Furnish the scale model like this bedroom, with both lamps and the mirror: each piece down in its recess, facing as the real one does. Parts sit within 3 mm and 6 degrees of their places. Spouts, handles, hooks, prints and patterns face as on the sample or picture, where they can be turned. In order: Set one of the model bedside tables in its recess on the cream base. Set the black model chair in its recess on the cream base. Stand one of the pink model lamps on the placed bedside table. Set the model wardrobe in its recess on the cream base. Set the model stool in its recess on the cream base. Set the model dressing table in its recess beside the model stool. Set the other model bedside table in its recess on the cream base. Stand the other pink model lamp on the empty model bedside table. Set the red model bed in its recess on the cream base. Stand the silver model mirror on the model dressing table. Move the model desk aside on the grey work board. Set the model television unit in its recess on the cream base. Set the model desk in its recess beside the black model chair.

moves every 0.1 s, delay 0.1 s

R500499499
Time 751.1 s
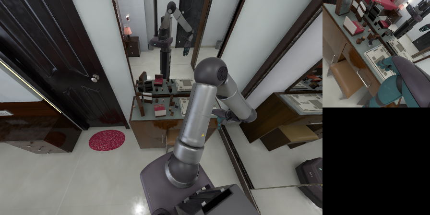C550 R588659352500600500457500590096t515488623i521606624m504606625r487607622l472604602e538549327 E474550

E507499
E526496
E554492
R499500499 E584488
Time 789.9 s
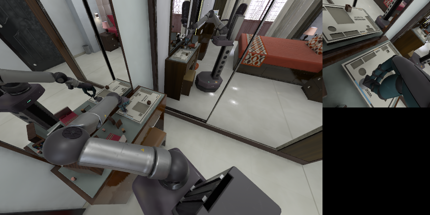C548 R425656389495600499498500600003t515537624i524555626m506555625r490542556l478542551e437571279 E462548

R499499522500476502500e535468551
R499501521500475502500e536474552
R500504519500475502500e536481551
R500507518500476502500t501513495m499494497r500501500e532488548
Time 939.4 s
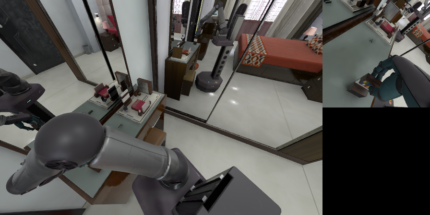C548 R398654292500600500538500592018t515531625i524563625m506565625r490540566l478539560e459547273 E462548

Rt500500499i500499500m500496500
Rt500500499m500498500
Rt500510497i499496499m500498499r500500499l501501499
R501499500t501518495i499492498m500495498r500500497l501500497
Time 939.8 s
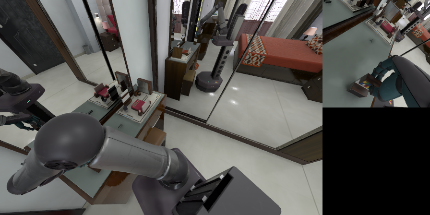C548 R398655292500600500538500592016t515530624i524562626m506562625r490540566l478539560e458547273 E462548

R501496500t502523492i499489496m500492496
R501491500t502521493r500500497l501500497
R501484500t502520493i498489496r500500497l501500497
R501479500m499491496
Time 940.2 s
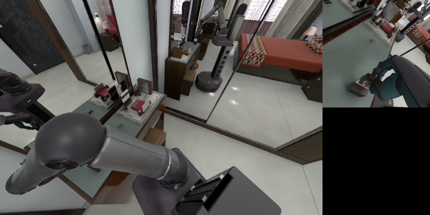C548 R398653292500600500538500592013t515533624i524561625m507562625r490540562l479539556e459547273 E462548

R501483500r500500497l500500498
hold
R501496500t503520493r500501497l500501498
hold
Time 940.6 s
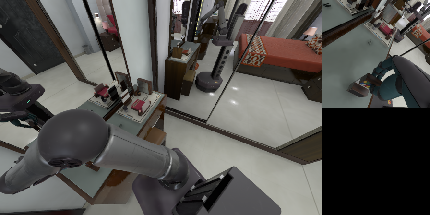C548 R398648292500600500538500592013t515533624i524561625m506562625r491540559l479539554e461545273 E462548

hold
R502495507500497500500r499501498l500501499
R502492515501494500500
R503489527501490499500
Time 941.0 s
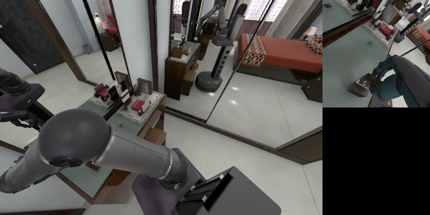C548 R398648293500600500536500593013t515533624i524561625m506562625r490541557l479540552e462544273 E462548

R504487536502486499500r500501499l500501499
R504486546502483499500
R504485552502480499500
R505485559503478499500
